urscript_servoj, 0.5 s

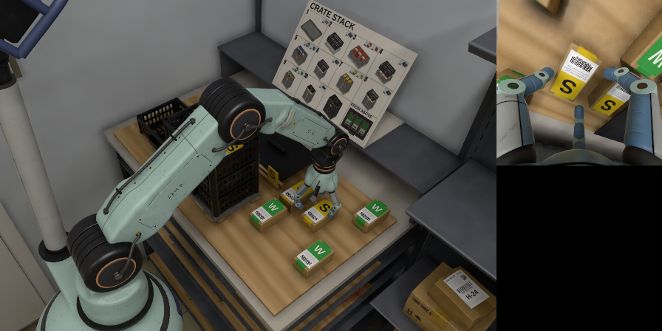R joints 4 44 84 0 47 -95, 572 -39 75, -1 0 -100, -1 100 0, 84, tips 0 -51 147, 43 25 147, -43 25 147. Torso joints 312. Base. Camera -100 -584 1091, 43 55 -71, 79 -61 0
servoj([0.0675, 0.7722, 1.4669, 0.0072, 0.8217, -1.6567])
rq_move(104)
set_thumb([0.000, -0.051, 0.147])
set_index([0.043, 0.025, 0.147])
set_middle([-0.043, 0.025, 0.147])
set_torso([0.312])
set_base([0.000, 0.000, 0.0000])

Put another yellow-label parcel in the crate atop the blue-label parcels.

servoj([0.0688, 0.8128, 1.4672, 0.0076, 0.7806, -1.6588])
rq_move(97)
set_thumb([0.000, -0.052, 0.147])
set_index([0.045, 0.026, 0.147])
set_middle([-0.045, 0.026, 0.147])
